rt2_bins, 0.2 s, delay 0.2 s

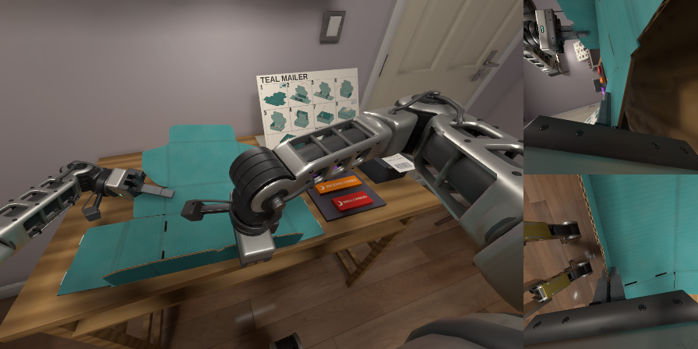R 304 -42 80, 14 14 -98, 99 -2 14, 3. L 507 110 73, -31 -91 -28, 44 12 -89, 3. Base. Head -17 41. Camera 120 -25 434, 72 -22 -66, -29 -96 0

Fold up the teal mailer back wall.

0 145 131 120 118 126 127 255 138 130 122 119 80 126 253 128 128 128 128 128
